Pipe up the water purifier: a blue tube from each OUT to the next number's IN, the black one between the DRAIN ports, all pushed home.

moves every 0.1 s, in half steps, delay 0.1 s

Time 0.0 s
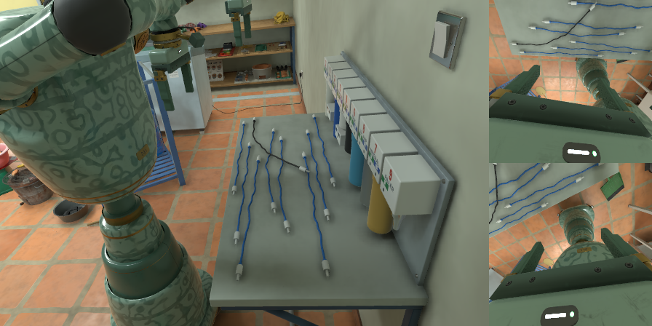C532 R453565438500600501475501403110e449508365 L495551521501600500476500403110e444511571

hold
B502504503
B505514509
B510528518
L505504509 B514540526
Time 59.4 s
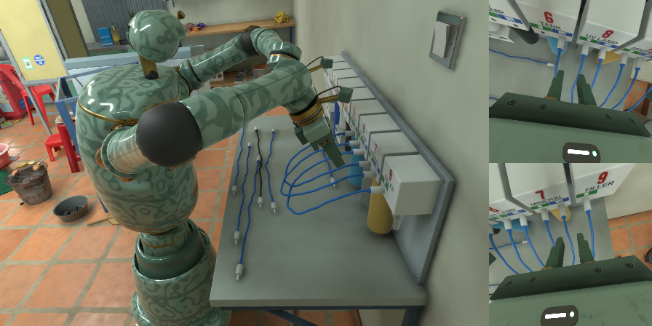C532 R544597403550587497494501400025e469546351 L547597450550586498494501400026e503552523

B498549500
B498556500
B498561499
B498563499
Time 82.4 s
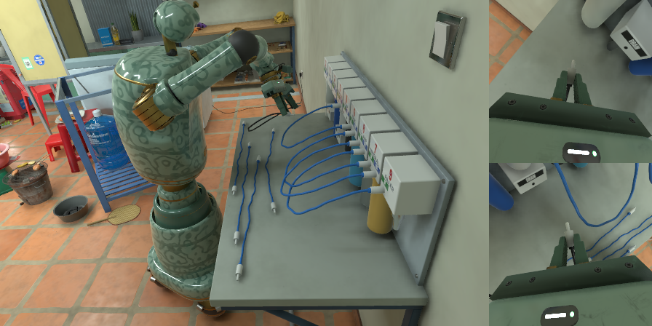C532 R527620524534584457455474415014e494547482 L544640588551585507537485408014e485570645

R589538523496464501500 L549494481494536499500
R590540519494466499500 L548494479494536499500
R585538516494468499500 L545494482494534499500
R575534514494472499500 L539494484494530499500
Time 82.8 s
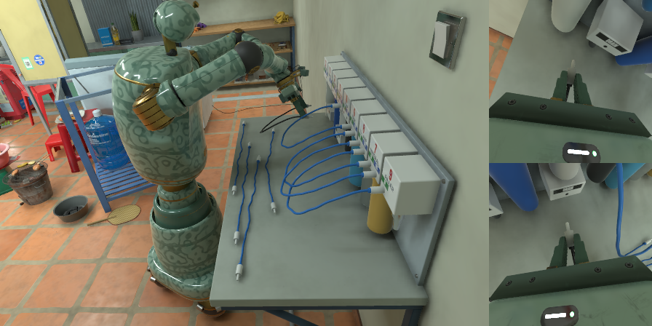C532 R547628531543582463481468407014e496556488 L556639583551585488508481402014e485572645

R554524510496478498500 L527494489496522498500
R534514504497486500500 L517496492499514498500
R516506500
L500498500
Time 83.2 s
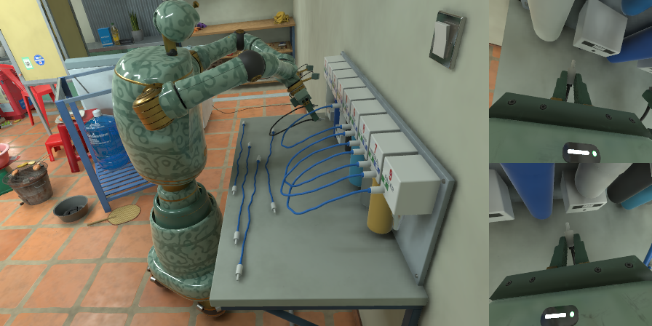C532 R557633533548581467494466406014e497563492 L561638581549585479494479402014e487572644

hold
R499500498
hold
hold
R499500498
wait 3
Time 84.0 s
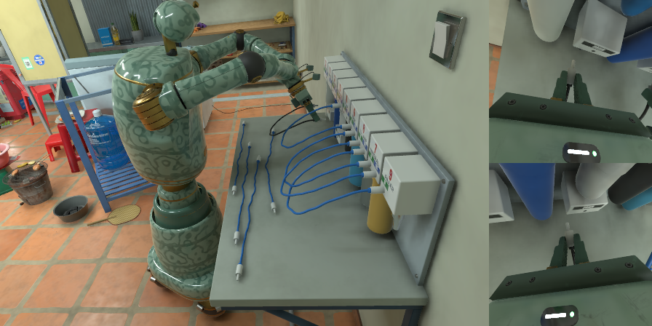C532 R558633532548581467494466406014e497564492 L561638581549585479494479402014e487572644

L498500501
R499500498 L499500498
R500506490 L500502490
R498512476 L502502480
R500524456 L502504465
R503532441 L506508454
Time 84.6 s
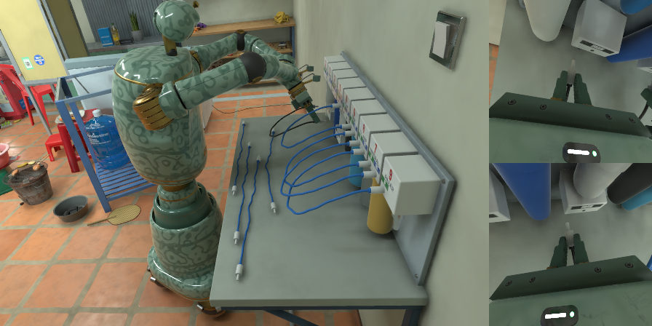C532 R558635530548581467494466406014e498564490 L561639580549585479494479402014e488573642

R508536440 L511512453
R512534449 L517516461
R520528468 L522516477
R524518485 L527514489
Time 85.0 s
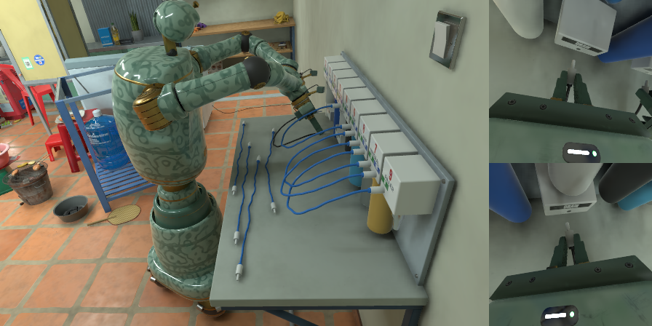C532 R560641519548581467494466406014e501566480 L563641571549585479494479402014e494574635

R526508494 L526508494
R523502497 L523502497499500498500
R524500498500498497500 L524500498
R526500500 L526500500500500497500
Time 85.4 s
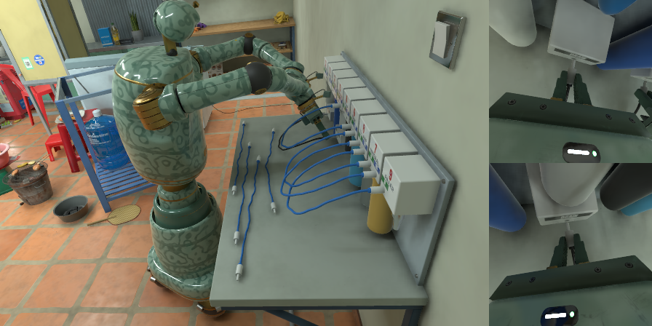C532 R566645516548582467494466406014e501570481 L570644569549585479494479402014e497576632

R532502498499498496500 L529502497499500496500
R534502498501496494500 L536502497499500493500
R539504497 L537502495
R542506497501496494500 L543504496499500493500
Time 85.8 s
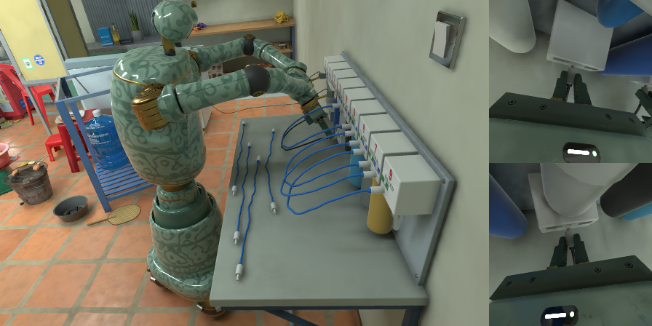C532 R568645516548581466493465406014e501572482 L572644569549584479494479402014e498577629

hold
hold
hold
R529506497 L530502496
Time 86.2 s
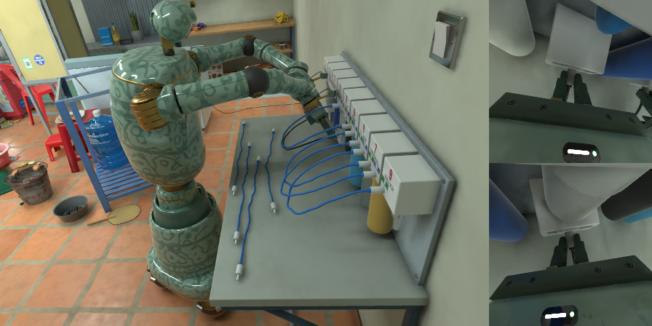C532 R570645516549581467493465406014e501574483 L574644568550584479494479402014e499577628

R520504499500496497500 L522500498499500496500
R508504501502498499500 L510500500
R498502501501500502500 L500498500499500498500
R490500500 L492496499500500500500
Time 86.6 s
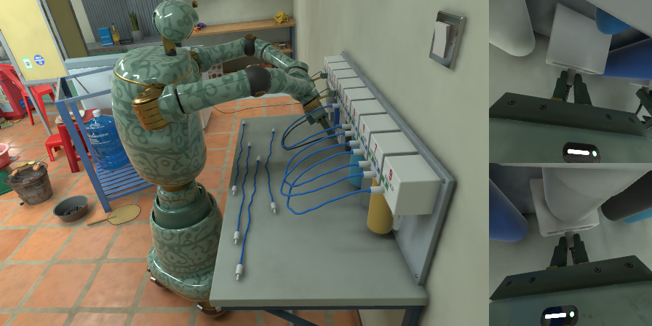C532 R570645516549581467494465406014e501573483 L574644568549584479494479402014e499577629

R488500502 L492496499
L492496499
R490500500
hold
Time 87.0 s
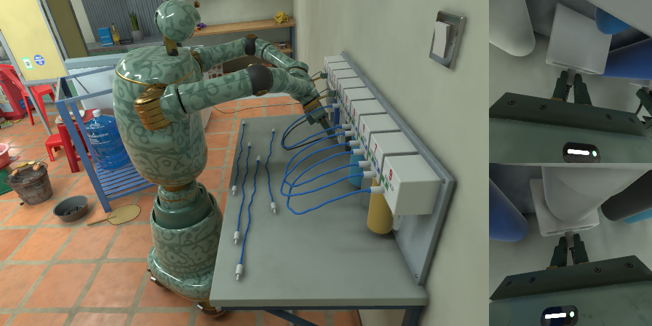C532 R570645516549581467494465406014e502571482 L574644568549584479494479402014e499576630

R488500502500500503512 L492496499498502501512
hold
L494494502500500500500
L498498501
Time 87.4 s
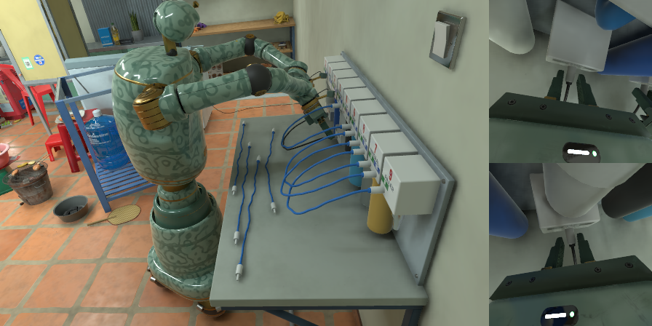C532 R569645516549581467494465406026e501571482 L573644568549585478494479403026e498576630

hold
hold
R497496500e502506493 L497496500
R495486504e501498494 L494486502
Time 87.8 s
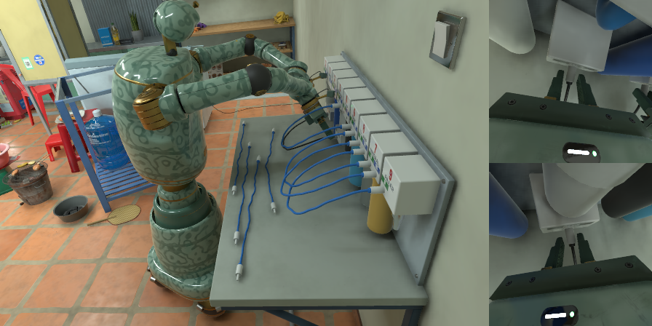C532 R568645516548581467494465406026e501571482 L573644569549585479494479402026e498576630

R490474510 L491472508
R475452523502502499500 L480448516500498500500
R457444532502506499500 L466438525502494499500
R433456539503514500500 L455448537503486500500
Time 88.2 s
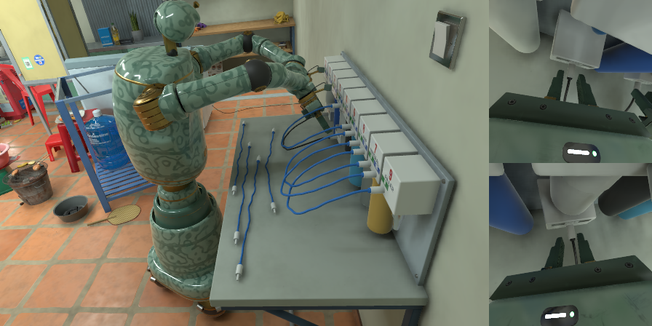C532 R565638519548581467493466406026e501568481 L570636571549585479495479402026e496573633

R413480542506522501500 L448470547503480500500
R402500541507526499500 L446488554504474502500
R401512537506528498500 L445500553504472502500e465486533
R398518523506530498500 L441506545506470501500
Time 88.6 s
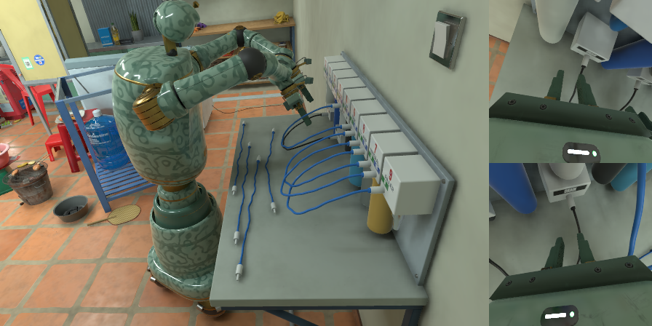C532 R546634528543582463478470407026e498560486 L559631581552585489510481402026e488568641

R395520510507532499497 L435512540506468501497
R394522490509534498500 L430518531505466503500
R396524471507536497500 L425524522505464503500
R403522450507536497500e512510464 L424526510507464502500
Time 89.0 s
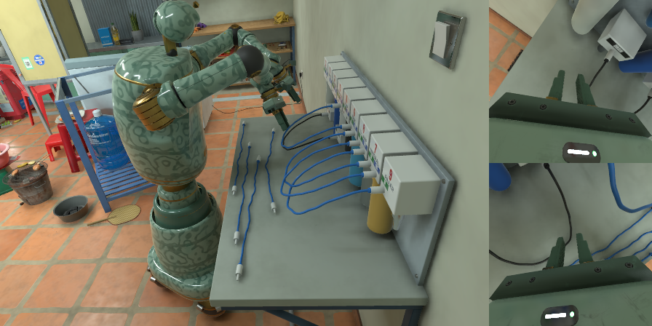C532 R525639529536584458456476413023e497559489 L545634589552586504533484407023e482567647

R410520437506536498500 L424526502507464502500
R418518427506534498500 L425528494505466503500
R423518421507532497500 L427530490504466505500
R429516416506532495500 L432528486504468505500
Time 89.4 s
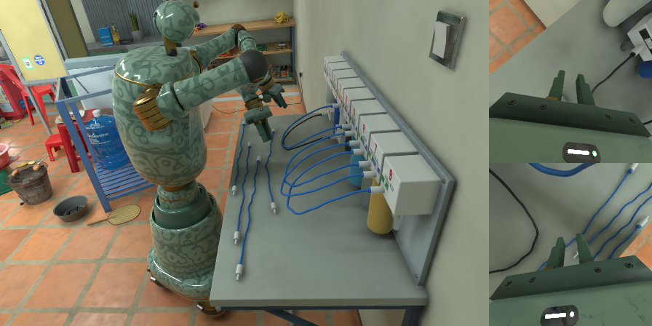C532 R507643515528585455436481426023e500560480 L529640589547586519556488418023e485567644

R436516408505534496500 L436526485505468503500
R446516405505534496500 L442524483505466503500
R452516403505536496500e499524413 L451524481504466505500
R462516397503536495500e493522403 L461522480504466505500
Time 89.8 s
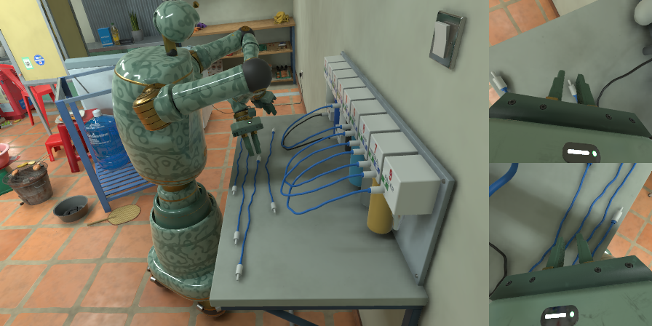C532 R494646496520586453420487442023e501563464 L516645585539586533574492434023e494568635

R473516393502536493500e484516397 L469520481504466505500
R487514395502534493500 L479518481503466503500
R495512396502532493500 L489512480501468504500
R507512397502532493500 L498512481502470506500
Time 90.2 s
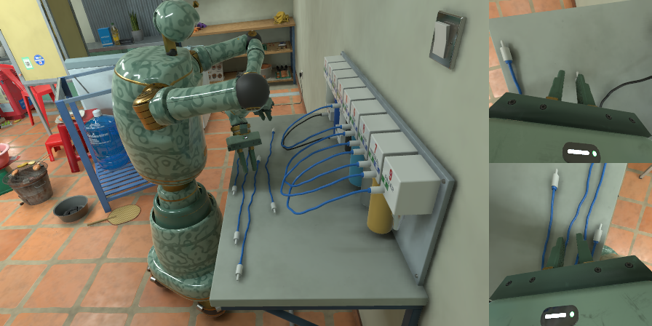C532 R490649474512586451407493464023e498566442 L511650581527586543589495455023e501572624

R515512398502532493500 L505510481501470504500
R523512399501530494500 L509510480501470504500
R534510405499526493500 L510508481501472504500
R552508427498520494500 L519506485501478502500
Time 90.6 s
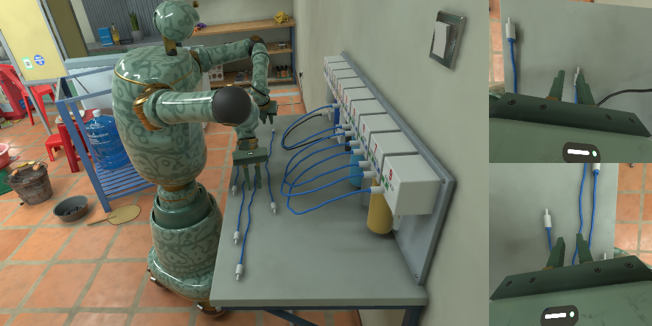C532 R493652455505587451401497484023e486566421 L512652578515587548596498473023e504576618

R562504452499514496500 L524504491500486500500
R554500477 L520502496
R536498491 L514500499
R517498499 L506498501
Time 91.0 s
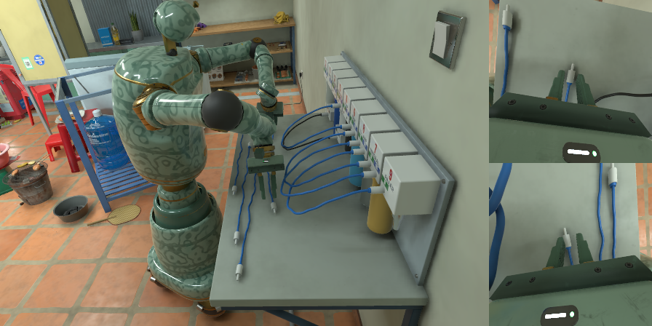C532 R505653443502587450400500495023e480566414 L516653575508587549599500484023e505578615

hold
hold
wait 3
R500498503
hold
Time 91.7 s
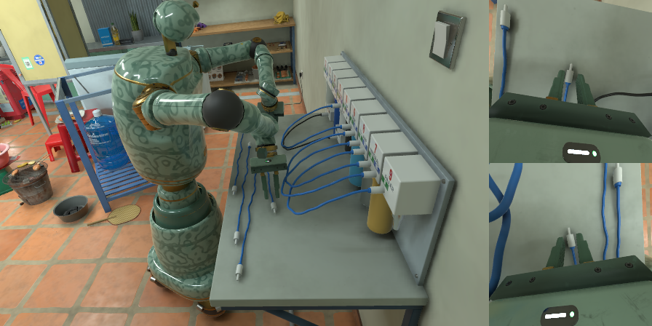C532 R506653443503587450400500495023e481566415 L517653575508587549599500484023e505578615

hold
R500500500 L500500500
R500506500 L500506500
R501514502 L500516500
R503522503 L500526500500498500500
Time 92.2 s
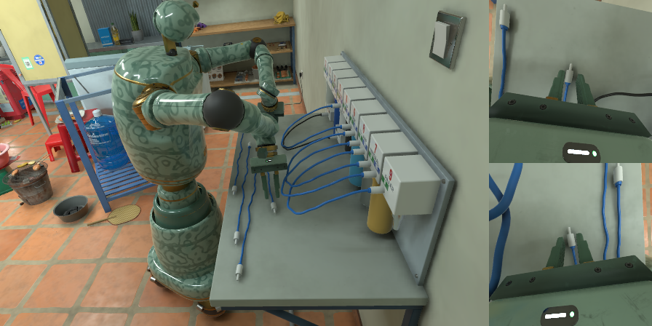C532 R506653443503587450400500495023e481566415 L517653575508587549599500484023e506578615

R503528503 L499532498
R501528502 L499530498
R498526501 L497526500
R498520501 L498520501
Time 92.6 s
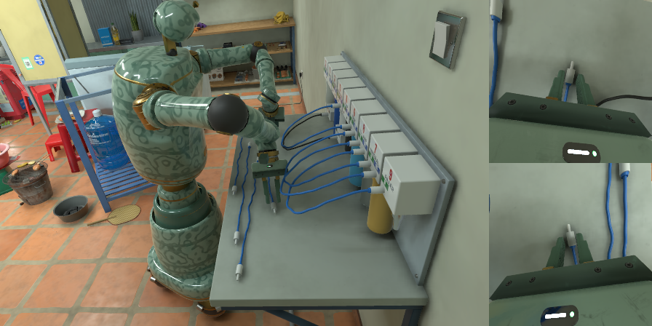C532 R507658444503586450400500495023e484570417 L517659575508587549599500485023e506582614

R498516501 L500516500
L500510500
R499502498
hold
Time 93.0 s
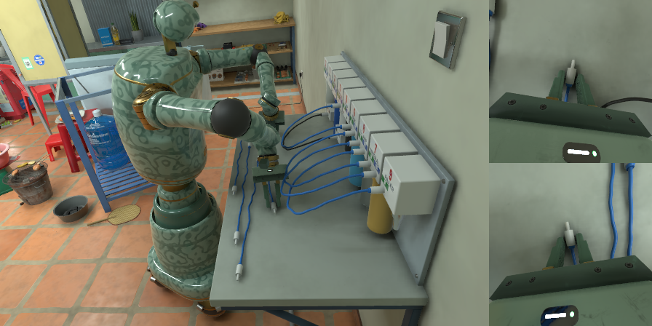C532 R507663444503586450400500495023e485572418 L517663575508587549599500485023e506585613

R500500500500500500477 L499502498500500500477
hold
hold
hold
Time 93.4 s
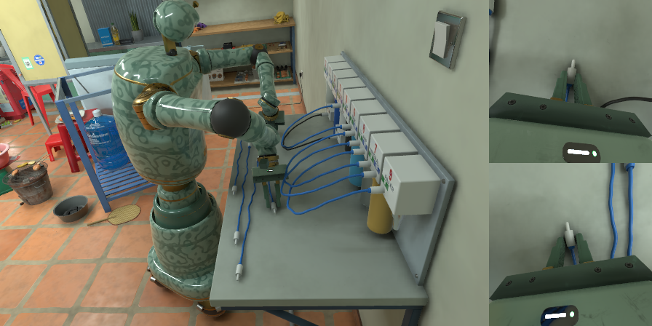C532 R507663444503586450400500495023e484572417 L517663575508586550599499485014e506585613

hold
hold
hold
hold
R498488501 L498490501
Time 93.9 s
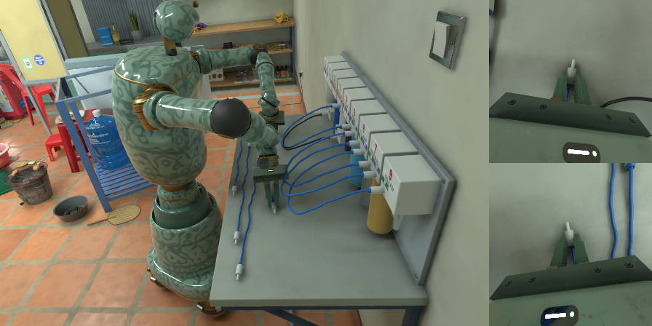C532 R507663444503586450400500495014e484572417 L517663575508586550599499485014e506585613

R498472501 L497474500
R498444501 L499444498
R497422503 L495422497
R481416505 L480414498e494452512
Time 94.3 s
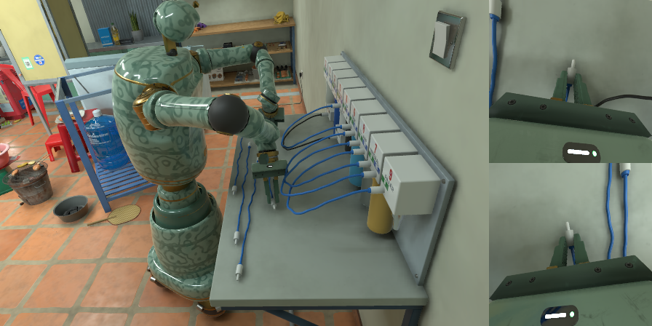C532 R507657444503587450400500495014e483568416 L517657575508587549599499485014e506581614

R464420509 L463420499501500502500e493456511
R454432517498490501500 L456438497501510502500
R459446526498478501500 L460456492501522502500
R480450532500470503500 L484462487501530502500
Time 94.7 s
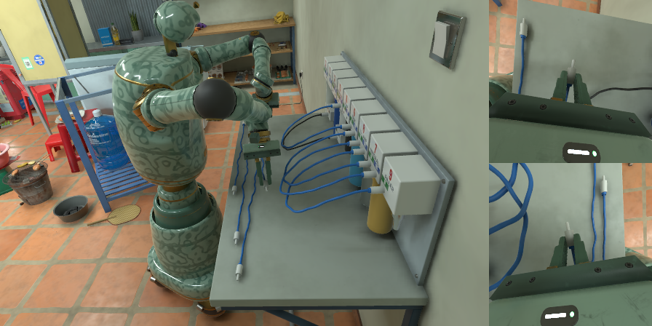C532 R501640446505587450400501492014e477557414 L511641574510587549598499482014e505571616

R505446535501466502500 L509460482500536500500
R521444535500464500500 L523460481500536500500
R528442534500464500500 L530458480500536500500
R532446536500464500500 L535458479500536500500
